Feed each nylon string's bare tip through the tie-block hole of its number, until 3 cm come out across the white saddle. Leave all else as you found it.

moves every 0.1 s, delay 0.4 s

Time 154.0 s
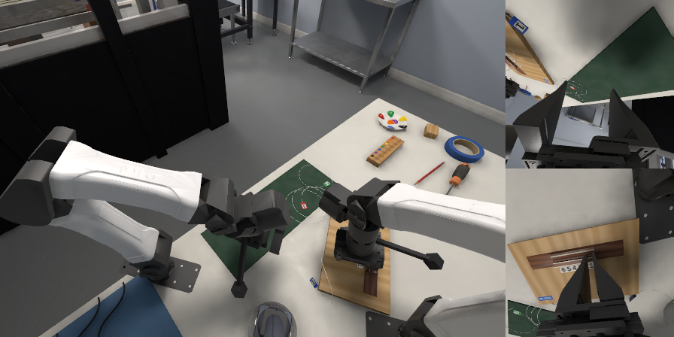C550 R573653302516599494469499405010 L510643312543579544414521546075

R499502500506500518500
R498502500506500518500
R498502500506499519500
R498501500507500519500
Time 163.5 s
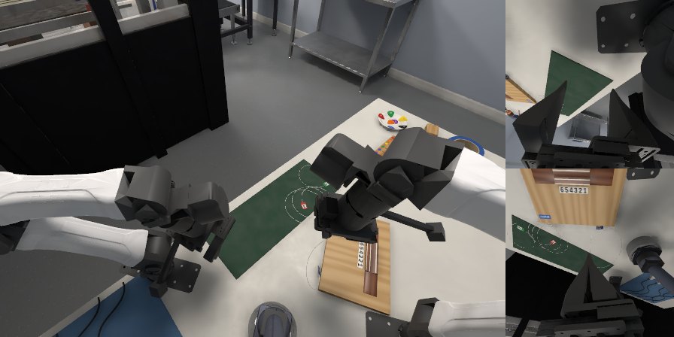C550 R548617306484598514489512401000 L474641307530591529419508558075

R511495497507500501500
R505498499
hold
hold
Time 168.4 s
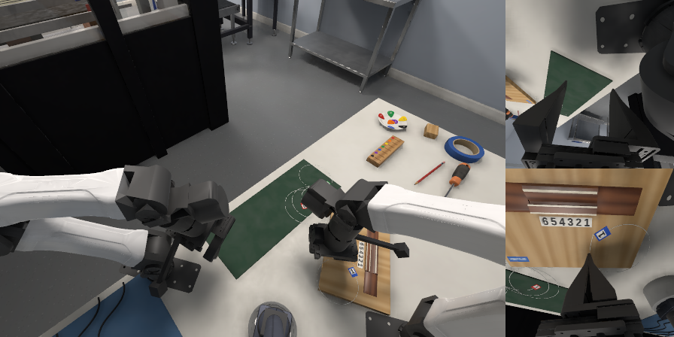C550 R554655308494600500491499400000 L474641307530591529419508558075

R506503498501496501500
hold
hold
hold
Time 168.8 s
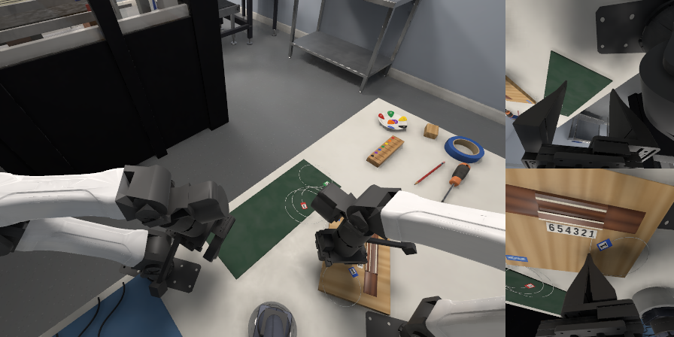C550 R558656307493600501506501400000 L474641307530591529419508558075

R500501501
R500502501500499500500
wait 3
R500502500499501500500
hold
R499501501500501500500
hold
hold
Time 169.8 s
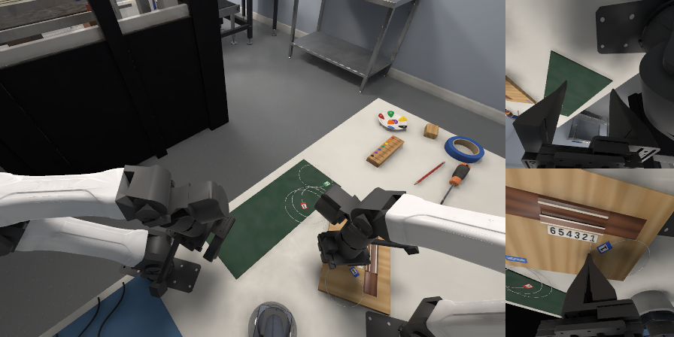C550 R559656307493600501508502400000 L474641307530591529419508558075

R501499499499499499500
R503499498498497499500
R505499497498496498500
R504499497498495498500
R503499498
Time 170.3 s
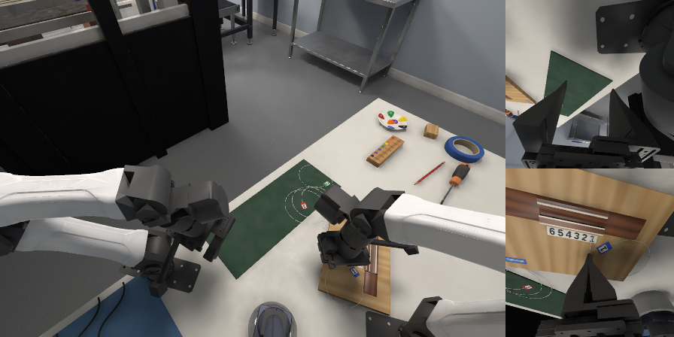C550 R559656307493600501508501400000 L474641307530591529419508558075

R502499499499498499500
hold
R500499500500499500500
hold
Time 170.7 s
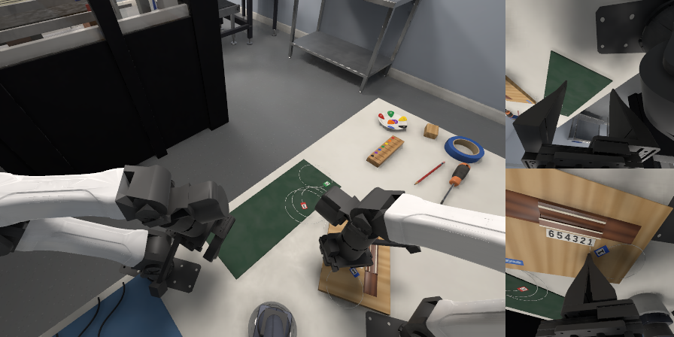C550 R561656305496600498513498401000 L474641307530591529419508558075

R503500500501501500500
R506500500501503500500
R508501499501505500500
R509501499501507500500
R509501499501507500500
R507500499502506500500
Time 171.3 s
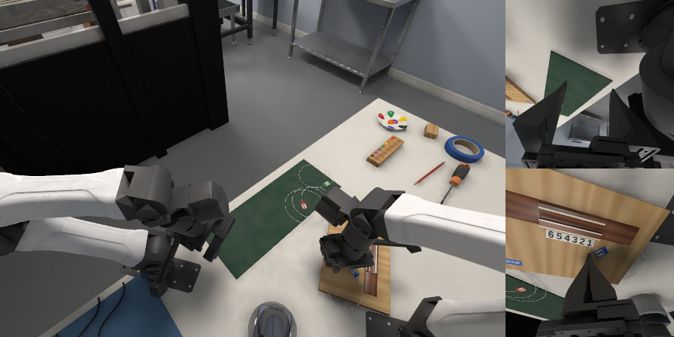C550 R561656305496600497513498401000 L474641307530591529419508558075

R505500500
hold
hold
hold
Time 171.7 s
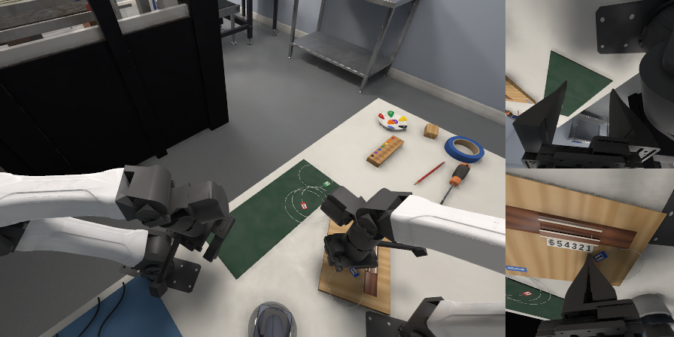C550 R564656305496600498507499400000 L474641307530591529419508558075

R502501500500501500510
hold
hold
hold
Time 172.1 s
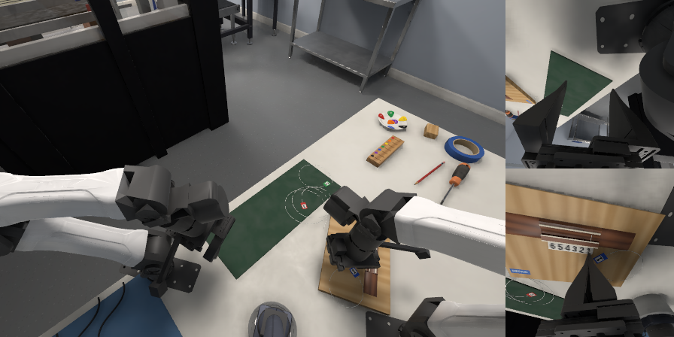C550 R565656305496600499504500400000 L474641307530591529419508558075

R501499499500501501500
R500496498500502504500
R500493498501504509500
R500492499502506513500
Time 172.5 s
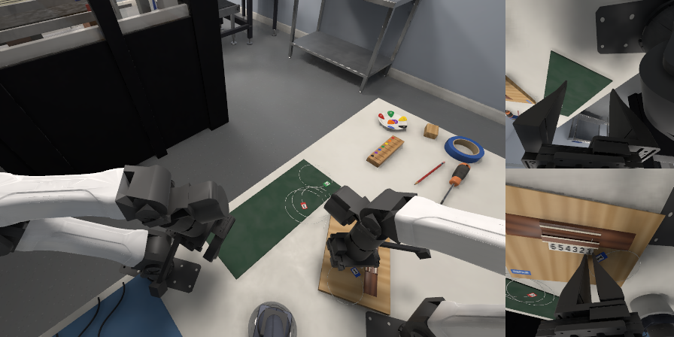C550 R565656305495600499504500400010 L474641307530591529419508558075

R502492499503507515500
R504494499503508515500
R505495498503508515500
R506497498502507515500
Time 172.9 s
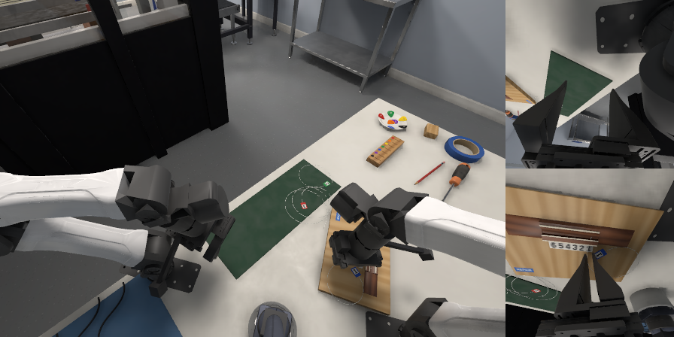C550 R565654305487599501500501400010 L474641307530591529419508558075

R507499497502507515500
R508501495501508515500
R508502493501508515500
R507503494502508515500
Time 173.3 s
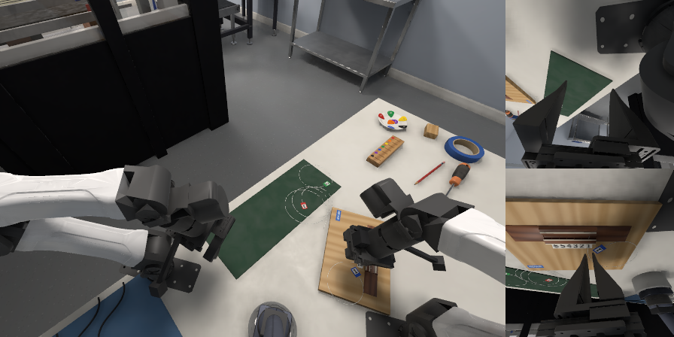C550 R566652305468595507488503401010 L474641307530591529419508558075

R506505495502507514500
R504507495500507513500
R502506495499505510500
R500504496
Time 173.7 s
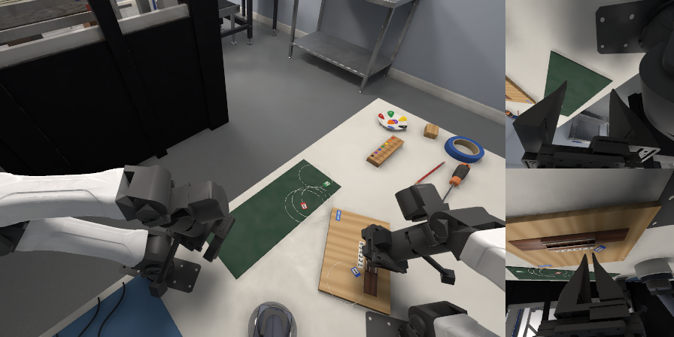C550 R570652304451586514476502403010 L474641307530591529419508558075

hold
R499502497499500502500
hold
R499502497499500501500
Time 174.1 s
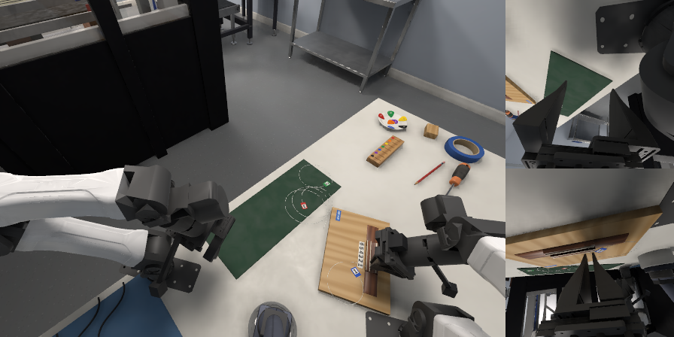C550 R572653303441578520468500405010 L474641307530591529419508558075

R498499499498500497500
R498494504497500490500
R497492508497500484500
R495493510496500482500
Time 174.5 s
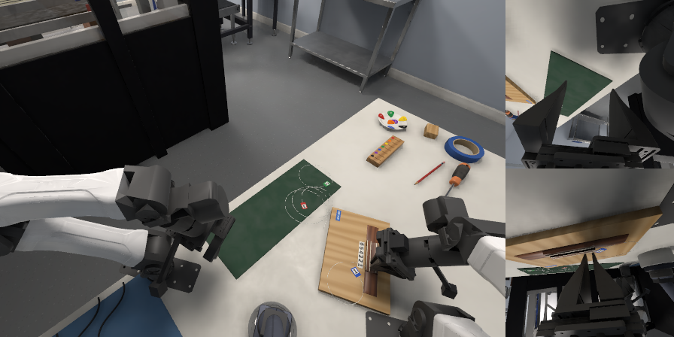C550 R572654303440577520468500405010 L474641307530591529419508558075

R493497507494500483500
R492498506494500483500
R493499505495501483500
R493500505495501482500
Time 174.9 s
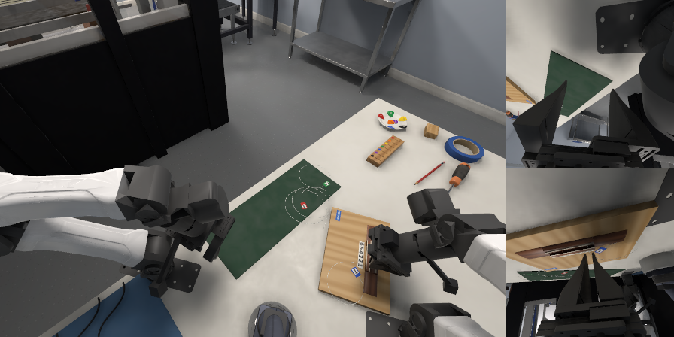C550 R570652303452586516468499405010 L474641307530591529419508558075

R493502504495500482500
R492503504494500483500
R493505503495500484500
R494506503496501487500
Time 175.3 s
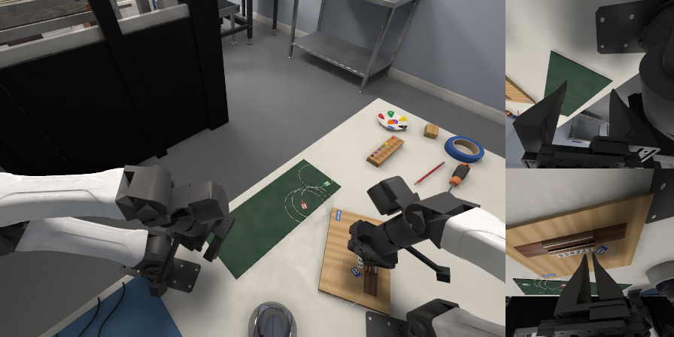C550 R568652304473596507467498405010 L474641307530591529419508558075

R496505502497500491500
R497502502498500495500
R498500501
hold
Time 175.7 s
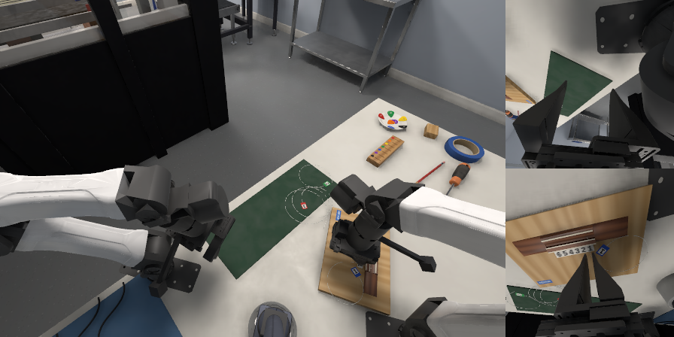C550 R565654306496600500467499405010 L474641307530591529419508558075

hold
R500503499
R500507498
R501508497499500499500
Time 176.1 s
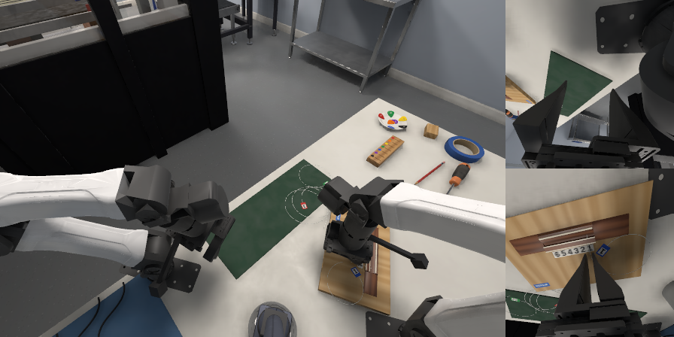C550 R564655306501600498467499405010 L474641307530591529419508558075

R502506497
R501504498
hold
R501503499500500499503
R501503499500500499503
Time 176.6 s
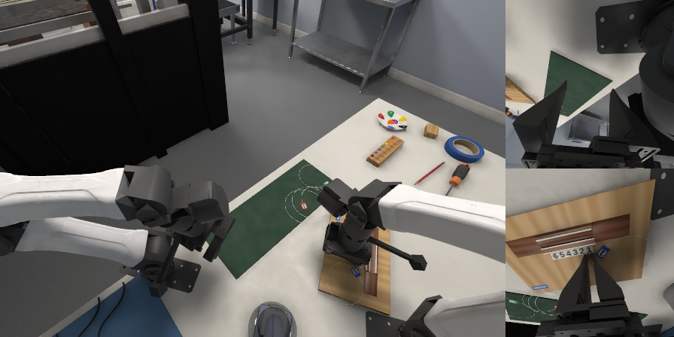C550 R564657306501600498467498405010 L474641307530591529419508558075

R501503499500500499497
hold
hold
hold
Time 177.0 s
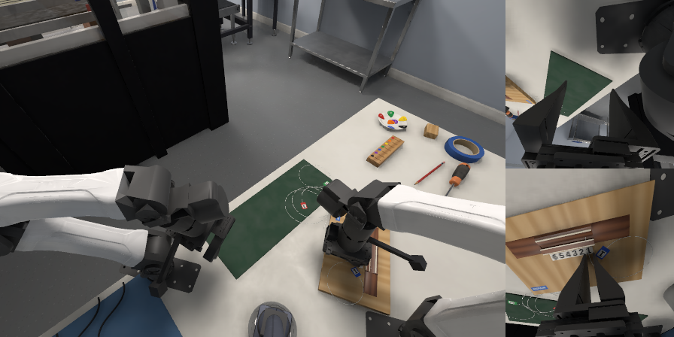C550 R564657306502600498468499405013 L474641307530591529419508558075

hold
hold
R501503499499501500497
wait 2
R500503499500500499500
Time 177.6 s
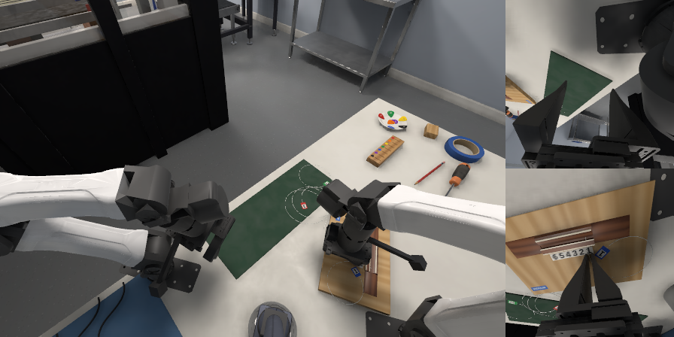C550 R564657306502600498468499405007 L474641307530591529419508558075

hold
hold
R502500498499500500500
R503498498499500501500
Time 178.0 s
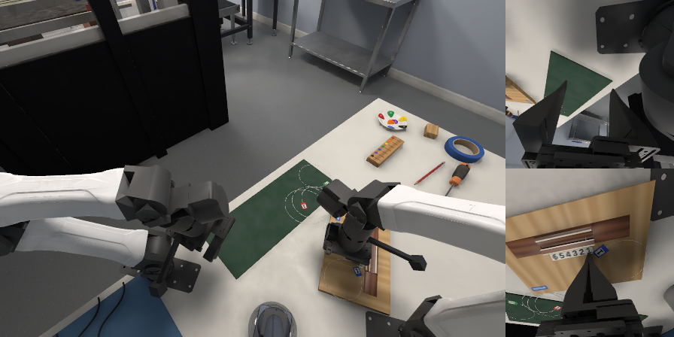C550 R564657306502600498467499405000 L474641307530591529419508558075

R504498497
R505499498
hold
R503500497
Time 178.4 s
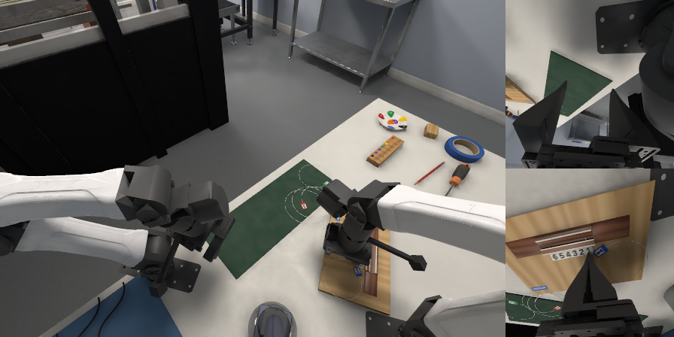C550 R565657305502600498467498405000 L474641307530591529419508558075

hold
hold
R502499499
R502499499500500499500
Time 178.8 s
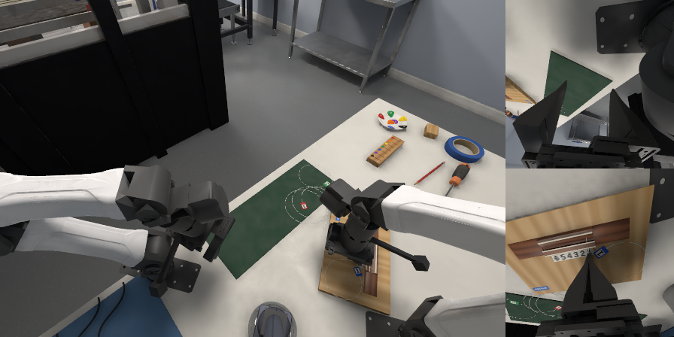C550 R566657305501600498467498406000 L474641307530591529419508558075

R502499499
hold
hold
R501499499500500499510
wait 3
R501497498500500502500
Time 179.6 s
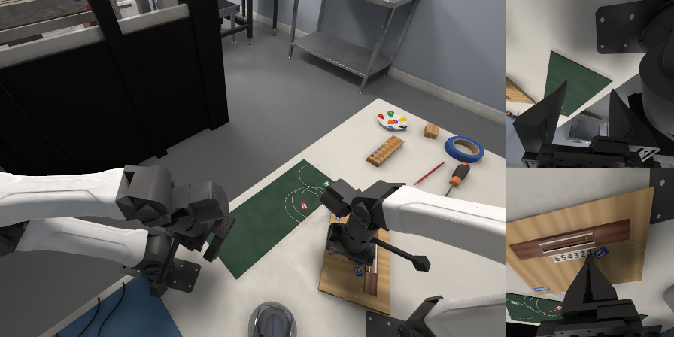C550 R566657305501600498467499406000 L474641307530591529419508558075

R501494497501500506500
R501492497504500511500
R502493497506500515500
R503494498507499518500
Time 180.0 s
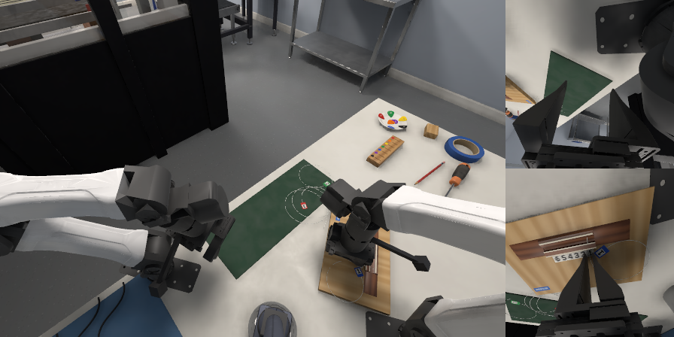C550 R566657305502600498467499405010 L474641307530591529419508558075

R505494498507499518500
R506495497507500518500
R507498494506500518500
R508501493505499518500
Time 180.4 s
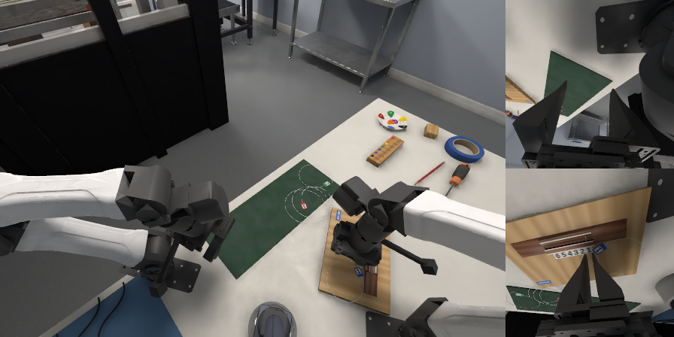C550 R566654305488599503467499406010 L474641307530591529419508558075

R507502493506499518500
R505504494506500518500
R505507494505500516500
R503507495503500512500
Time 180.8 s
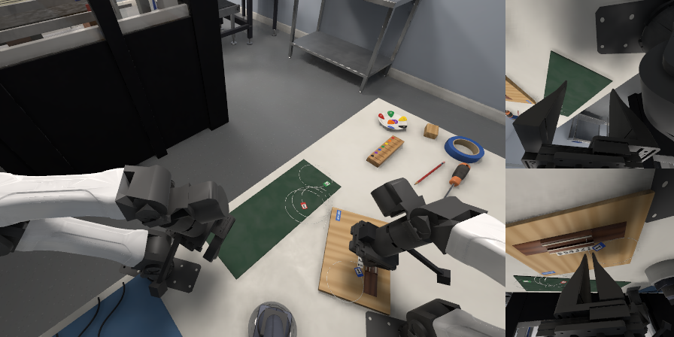C550 R568652304465593512467500405010 L474641307530591529419508558075

R501504496501500507500
hold
hold
R500504499498499500500
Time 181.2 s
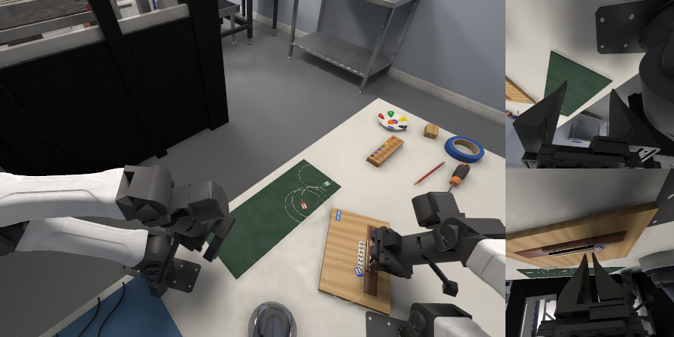C550 R571653303445581519467500405010 L474641307530591529419508558075

R501506500498498499500
R501506500
R501506499
R500506499
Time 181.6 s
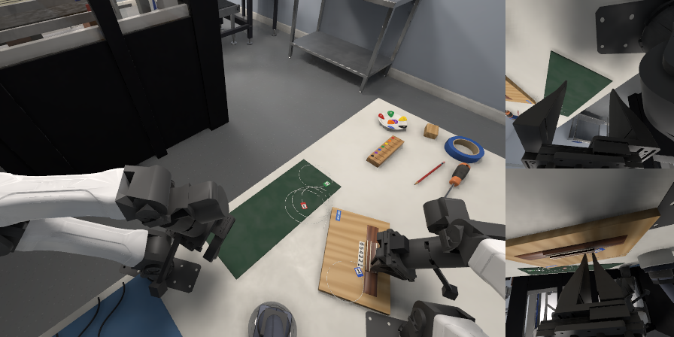C550 R572654302441578521467500406010 L474641307530591529419508558075

R500505500
hold
hold
hold
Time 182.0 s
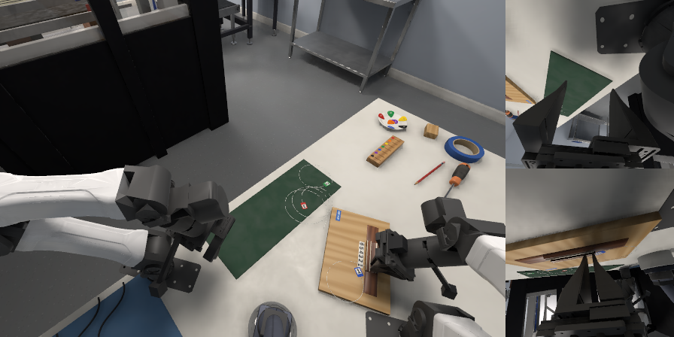C550 R572655302441578519468499405010 L474641307530591529419508558075

R501504497499500499503
R501504497499500499503
R501504497499500499495
hold
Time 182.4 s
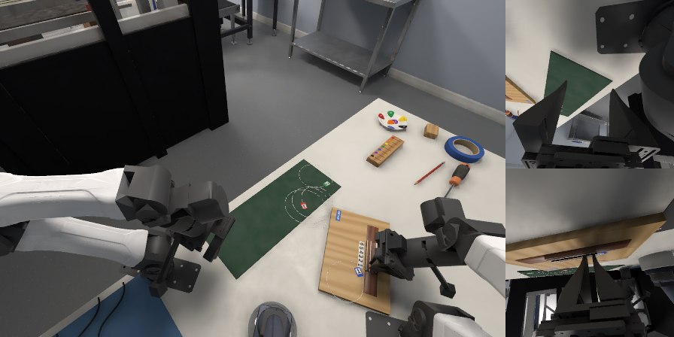C550 R572656303441578519469500405010 L474641307530591529419508558075

hold
hold
hold
R501503497499501498500
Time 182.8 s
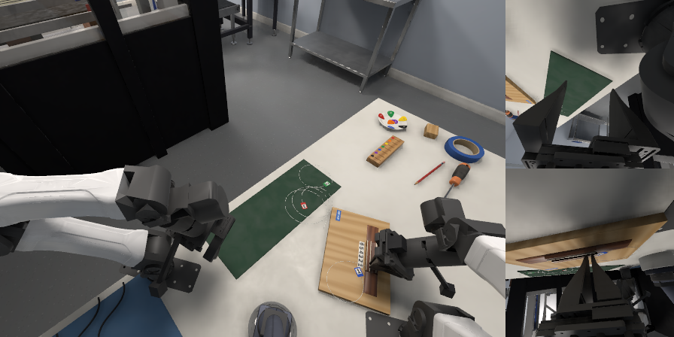C550 R572656303441578520469500405006 L474641307530591529419508558075

R500502498499501496500
R501502498
R502503499
R502503499500500499500
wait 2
R501500499499501499500
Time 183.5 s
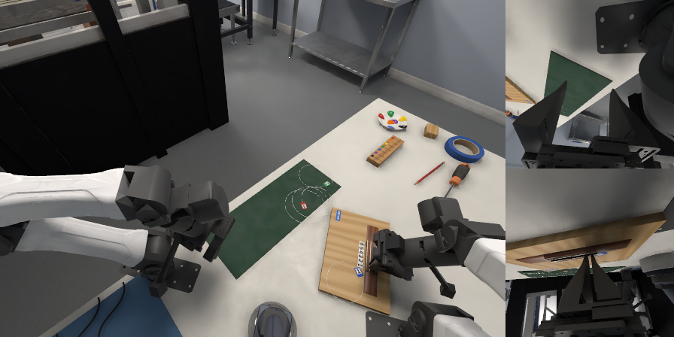C550 R572656303443580520468501405006 L474641307530591529419508558075

R501497499
R502499498
R502501498
R502503499500500499500
R502505499
R502505499
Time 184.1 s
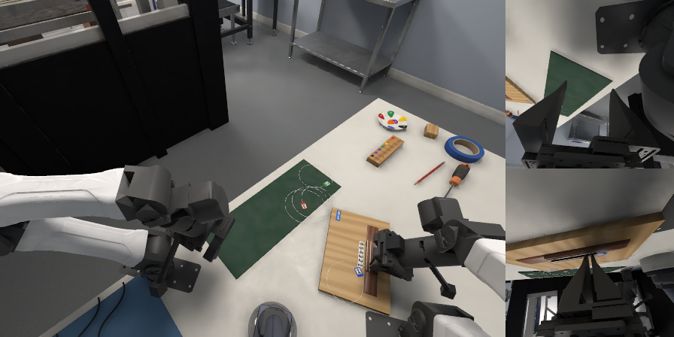C550 R572655303443580520467500405006 L474641307530591529419508558075

hold
hold
R502505497499500499497
hold
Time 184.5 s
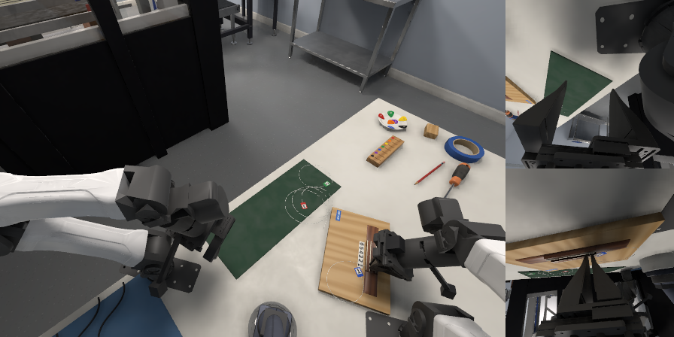C550 R572656303443580520467501405006 L474641307530591529419508558075

hold
hold
hold
hold
R501500498499500501500
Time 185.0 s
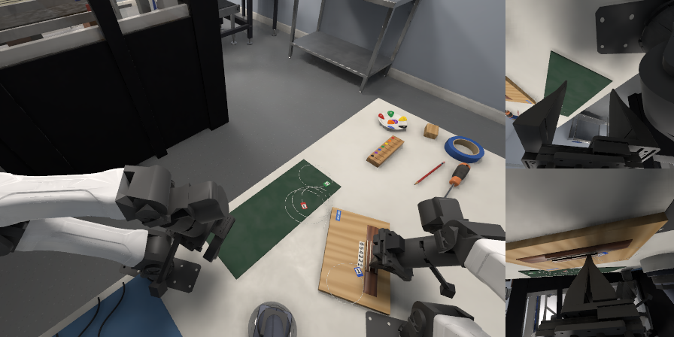C550 R572656303443580521467501405000 L474641307530591529419508558075

R500497499500500503500
R500494499
R501493501502500501500
hold
R500495502
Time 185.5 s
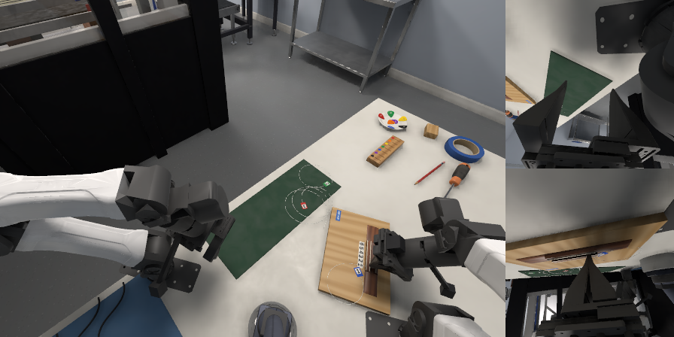C550 R572656303442579521467501405000 L474641307530591529419508558075

hold
hold
hold
hold
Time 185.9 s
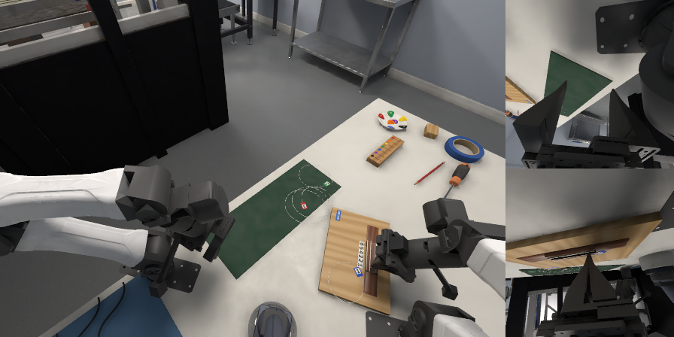C550 R572655303441578521467501406000 L474641307530591529419508558075

hold
hold
hold
hold
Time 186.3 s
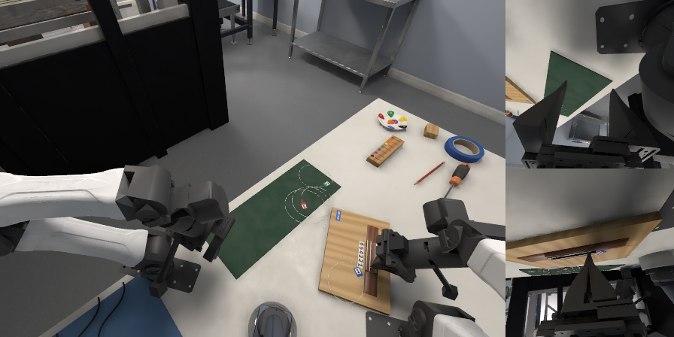C550 R572655303441578521467501406000 L474641307530591529419508558075

hold
hold
R502497500500500500500
R505497499499499499500
R506496498
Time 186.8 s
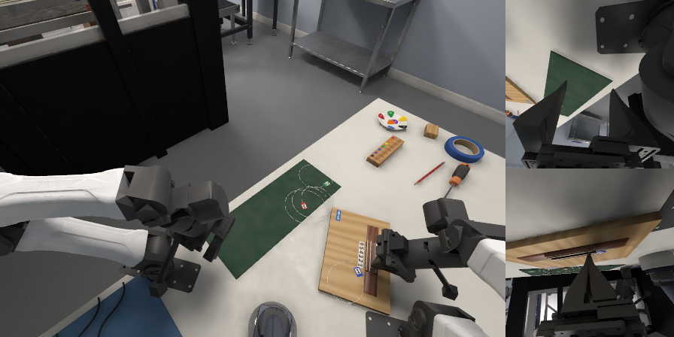C550 R572655303441578521467501406000 L474641307530591529419508558075

R507496498500500498500
R508496497
R508495497501500498500
R508496496500500498500
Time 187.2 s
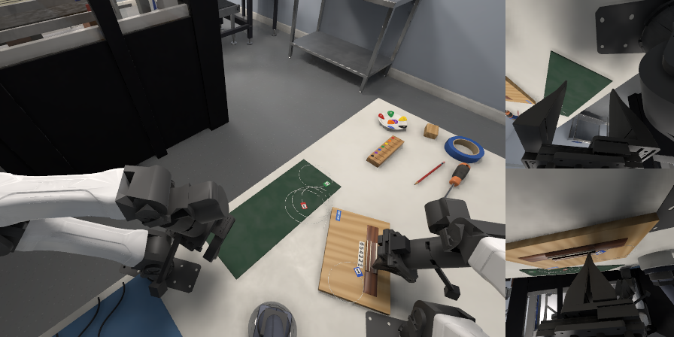C550 R573654302442579520468500405000 L474641307530591529419508558075

R508497495500500498500
R508497494500500498500
R508496493501500497500
R507496493
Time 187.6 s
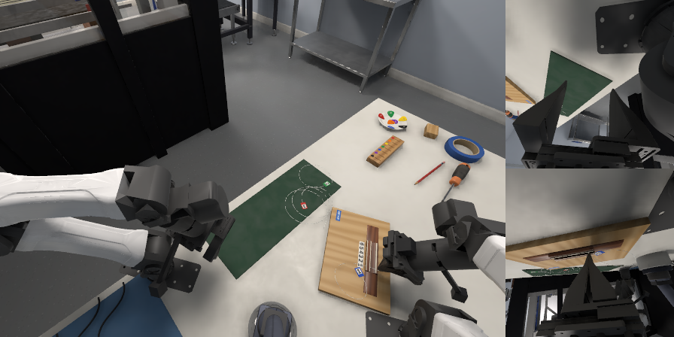C550 R576653300443580520467500405000 L474641307530591529419508558075

R506497494500500498500
R504498496
hold
hold
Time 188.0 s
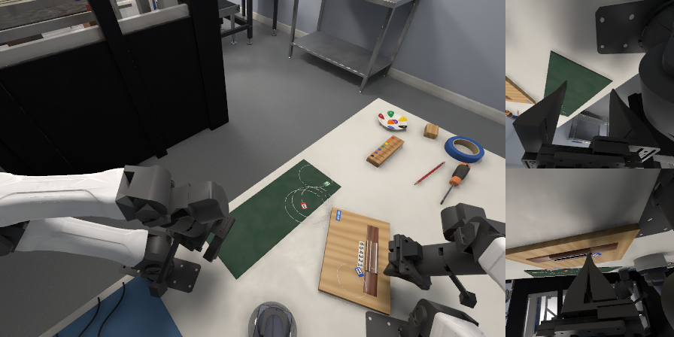C550 R578653297445581520467501406000 L474641307530591529419508558075

hold
R502499500499499499500
R503499500498499499500
R504498499
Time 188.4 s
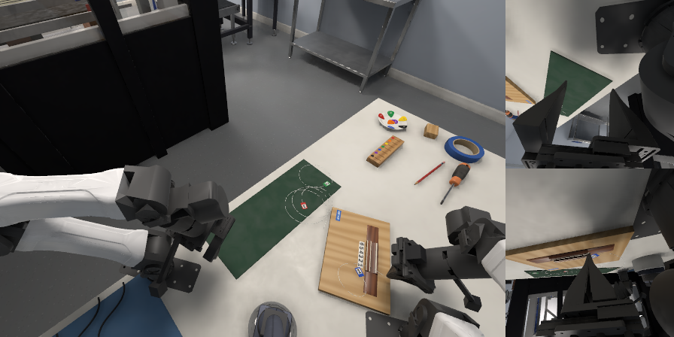C550 R579652296445581519467500406000 L474641307530591529419508558075

R504498498
hold
hold
hold
R502498500500500499510
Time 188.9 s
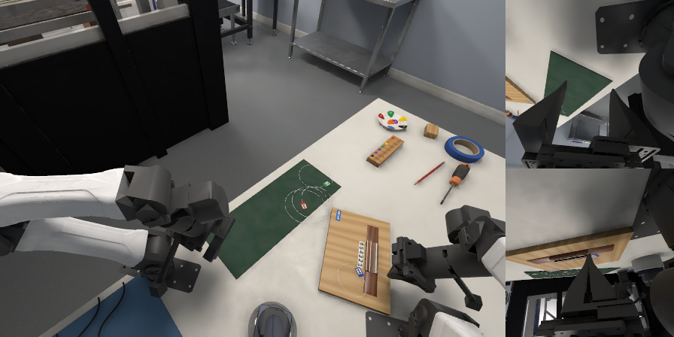C550 R579652296445582518468499405000 L474641307530591529419508558075

hold
hold
hold
R503495501
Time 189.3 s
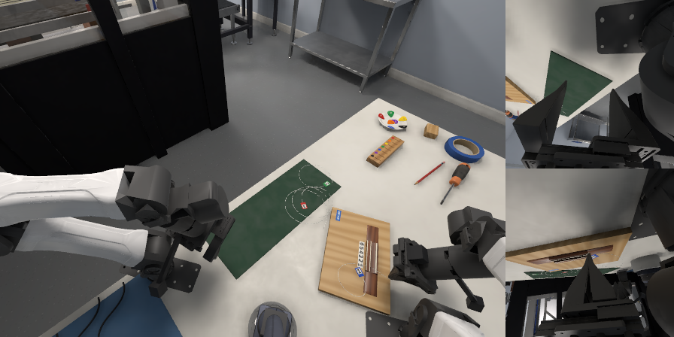C550 R580652295445582517468498405000 L474641307530591529419508558075

R504489501500500500500
R504482507500502499500
R502474517501506498500
R499474528502510497500
